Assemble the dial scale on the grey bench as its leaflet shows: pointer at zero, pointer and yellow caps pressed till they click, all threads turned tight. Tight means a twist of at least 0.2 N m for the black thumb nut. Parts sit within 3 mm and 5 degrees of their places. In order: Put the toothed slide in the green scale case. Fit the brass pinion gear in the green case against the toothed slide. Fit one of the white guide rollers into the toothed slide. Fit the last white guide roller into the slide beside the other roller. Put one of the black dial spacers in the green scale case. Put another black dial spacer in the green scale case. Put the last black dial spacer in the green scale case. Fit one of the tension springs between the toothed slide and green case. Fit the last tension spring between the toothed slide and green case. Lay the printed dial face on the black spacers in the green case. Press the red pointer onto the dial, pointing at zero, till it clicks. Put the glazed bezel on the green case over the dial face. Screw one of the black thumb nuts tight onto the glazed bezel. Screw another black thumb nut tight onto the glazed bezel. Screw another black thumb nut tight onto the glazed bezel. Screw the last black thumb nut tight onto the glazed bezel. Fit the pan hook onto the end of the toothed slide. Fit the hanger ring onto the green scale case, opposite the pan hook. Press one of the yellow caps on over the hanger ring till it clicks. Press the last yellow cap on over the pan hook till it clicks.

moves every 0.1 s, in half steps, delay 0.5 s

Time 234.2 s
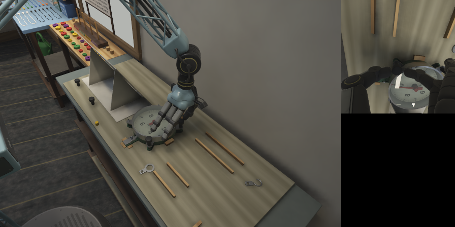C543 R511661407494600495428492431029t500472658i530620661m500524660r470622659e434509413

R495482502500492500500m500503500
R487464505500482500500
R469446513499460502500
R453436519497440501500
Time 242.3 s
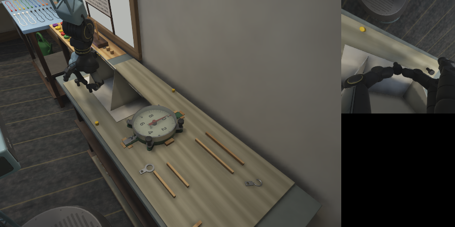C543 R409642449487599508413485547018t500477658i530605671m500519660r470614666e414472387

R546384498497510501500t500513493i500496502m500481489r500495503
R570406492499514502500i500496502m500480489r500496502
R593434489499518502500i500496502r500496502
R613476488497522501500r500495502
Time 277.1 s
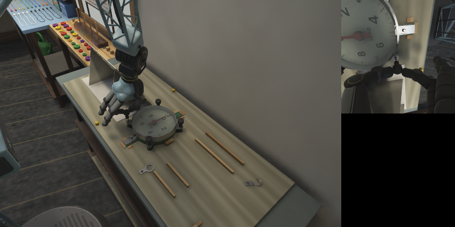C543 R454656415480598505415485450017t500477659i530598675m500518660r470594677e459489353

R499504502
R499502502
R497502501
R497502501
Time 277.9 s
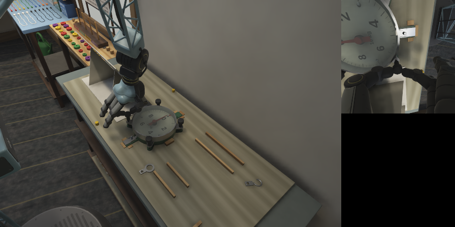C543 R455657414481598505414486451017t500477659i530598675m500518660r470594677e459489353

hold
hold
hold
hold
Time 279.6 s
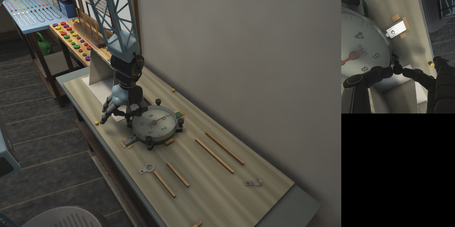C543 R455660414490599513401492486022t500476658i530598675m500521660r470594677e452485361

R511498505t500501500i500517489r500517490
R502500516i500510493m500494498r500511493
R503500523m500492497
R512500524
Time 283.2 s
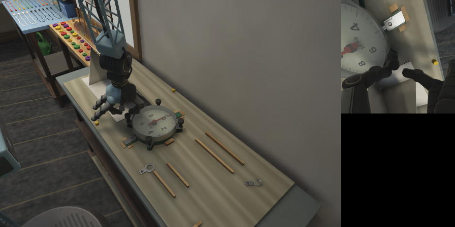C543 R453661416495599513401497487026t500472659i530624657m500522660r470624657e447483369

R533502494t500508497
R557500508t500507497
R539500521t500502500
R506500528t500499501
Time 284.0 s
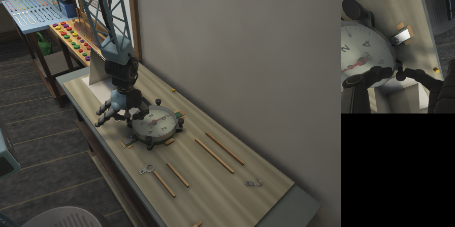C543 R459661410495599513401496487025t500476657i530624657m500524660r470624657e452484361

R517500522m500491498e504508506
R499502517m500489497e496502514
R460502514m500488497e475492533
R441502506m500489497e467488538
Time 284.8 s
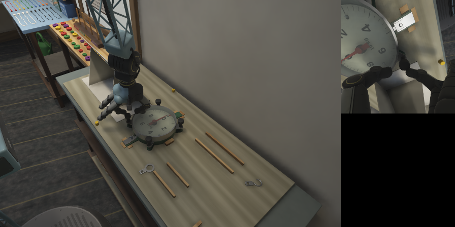C543 R456661419495599513401496488025t500474658i530624657m500523660r470624657e449485369

R496502464e506496481
R486502466e498494488
R477502471t500504498e492492499
R491502479e500498494
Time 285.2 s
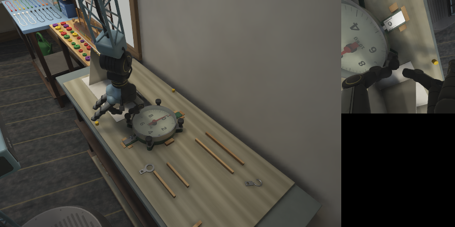C543 R453661416495599513401497487026t500472659i530624657m500522660r470624657e447483369

R534502492t500508497e524510473
R558500500t500507497e535516463
R543500501t500502500e524510473
Rt500499501e508504492
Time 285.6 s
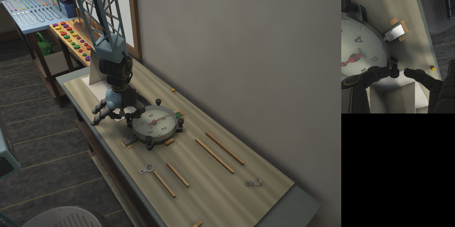C543 R452661410495599514401497488032t500468659i530624657m500524660r470624657e447482366

hold
R500498500
R500500504
R496500520
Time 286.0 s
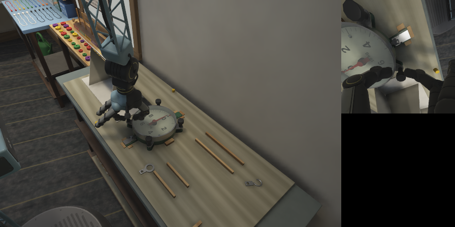C543 R460661409495599513401496488025t500476657i530624657m500524660r470624657e452484360

R492500529
R491498533m500500501
R494500534
R503502529m500494499
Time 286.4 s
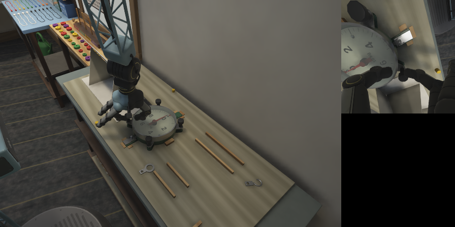C543 R460661409495599513401497488026t500474658i530624657m500524660r470624657e452484361

R512500524m500493499
R518500520m500491498
R501502518m500490497
R460504514m500488496
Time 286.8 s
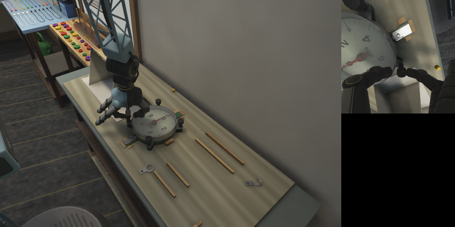C543 R457661413495599513401496487031t500474658i530624657m500529661r470624657e451484363

R441502506m500490496
R466500493m500498499
R503498477m500503501
R517500468m500505502
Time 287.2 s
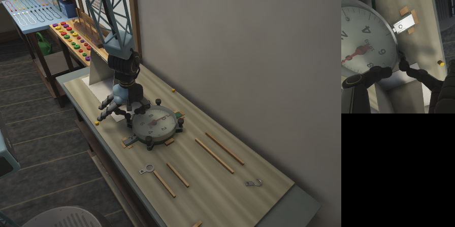C543 R458661418495599513401497487031t500474658i530624657m500528662r470624657e451485366

R511502463
R498502462
R489502465t500503499
R477502471
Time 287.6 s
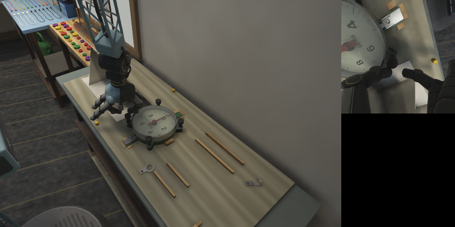C543 R452661418496599514401497487023t500473658i530624657m500520659r470624657e447484370

R491502481t500505498
R534502492t500508497
R557502508t500507497
R539500521t500502499
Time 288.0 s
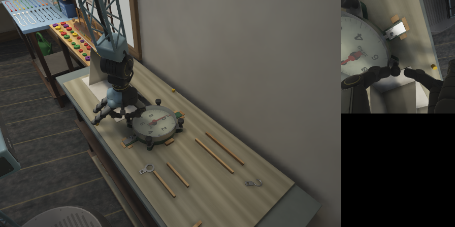C543 R453661412495599513401497488029t500471659i530624657m500524660r470624657e448483366

R504500528t500499501
R491498533t500498501
R494500534m500496499e489500528
R504500528m500494498e493502521
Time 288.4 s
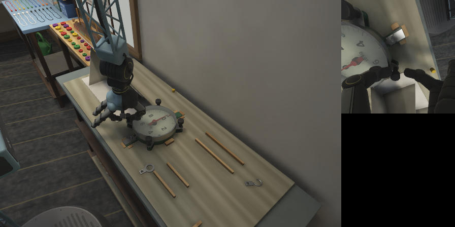C543 R458661409495599513401497488025t500475657i530624657m500524660r470624657e451484362

R512500524m500492498e499506513
R517502522e505508504
R499502517m500489497e497502512
R460502514m500488496e475492533
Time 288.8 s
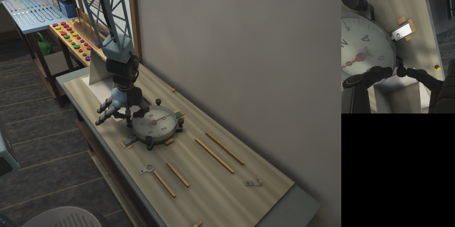C543 R457661414495599513401496487031t500474658i530624657m500529661r470624657e451485364

R441502506m500489496e467486538
R467500491m500498499e481490514
R503498477m500503501e501494487
R517500468m500505502e513498475
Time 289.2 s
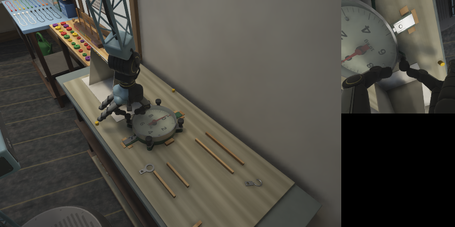C543 R459661418495599513401497487033t500474658i530624657m500530662r470624657e451486366

R509502463e513498475
R498502462e506496481
R488502467t500503499
R477502471
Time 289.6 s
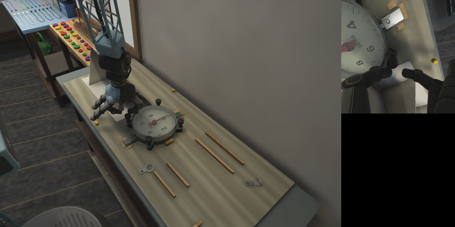C543 R451661418496599513401497487022t500474658i530624657m500519658r470624657e446484371

R491500479t500506498
R532500490
R556500506t500508496
R539502521t500502499
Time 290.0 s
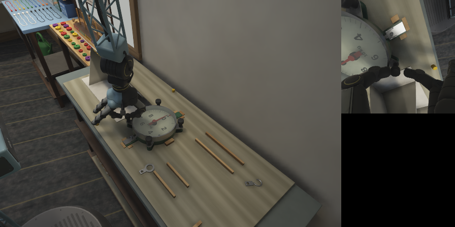C543 R453661411495599514401497487030t500470659i530624657m500523660r470624657e448483366

R506500528t500499500
R491498533t500498501
R491498542m500501501
R497498549
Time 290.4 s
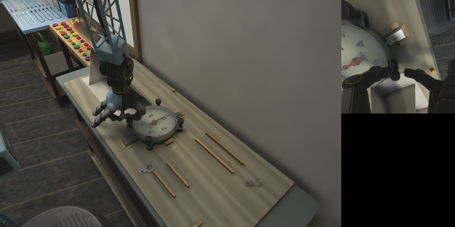C543 R456661409495599513401497488026t500474658i530624657m500524660r470624657e449483364

R505498552
R516500530m500494499
R500500515m500492498
R458502513m500491498
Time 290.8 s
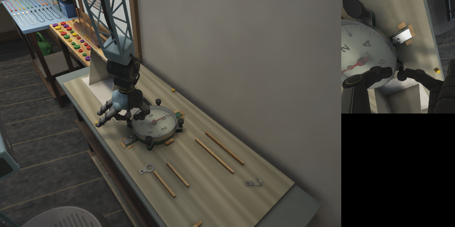C543 R458662411494599512401496487028t500474658i530624657m500526660r470624657e452485363

R441502506m500491497
R467500491m500498499
R504498476m500501500
R517500470
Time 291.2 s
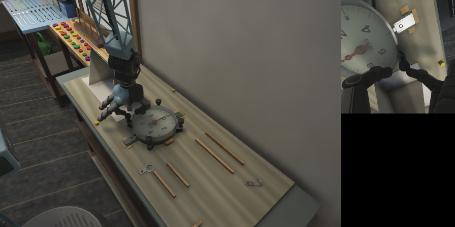C543 R458661418495599513401497487032t500474657i530624657m500529662r470624657e451486366

R509502463m500502501
R496500462
R487500464t500503499m500501500
R477502471
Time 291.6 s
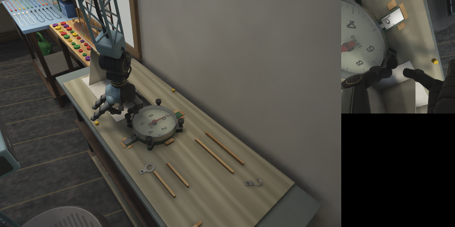C543 R452662418495599514401497487025t500473658i530624657m500522660r470624657e447484370

R491502479t500506498
R532502490t500509497
R554500505t500509497
R537500520t500503499
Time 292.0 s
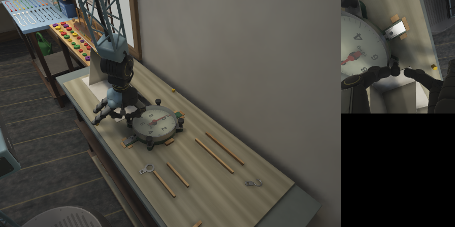C543 R453661411495599514401497487031t500470659i530624657m500524660r470624657e448483366

R506500528t500499500
R491498533
R492498540
R498498547m500501501
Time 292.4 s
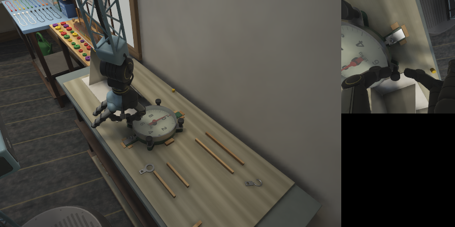C543 R458662409495599513401497487026t500475658i530624657m500524660r470624657e451484362

R501498555
R508498553503502499500m500501502e497506523
R493498549m500501502e488500530
R455498546e466492551
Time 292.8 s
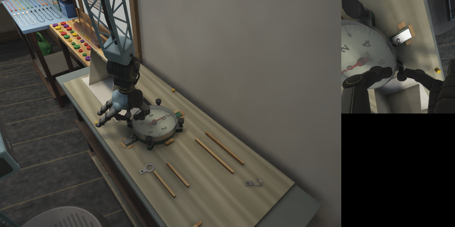C543 R458662410494599512401496487025t500474658i530624657m500523659r470624657e452485362

R437500543
R464502503m500498500
R496500474
R505500474t500507498m500499499
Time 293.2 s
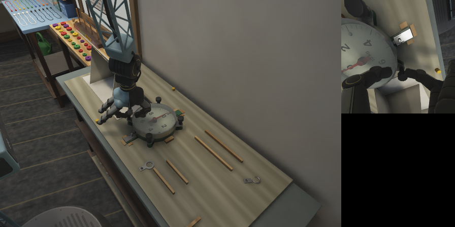C543 R459662414494599512401496486028t500474658i530624657m500525659r470624657e452486364

Rt500508497
Rt500509497
hold
R497500486t500510496
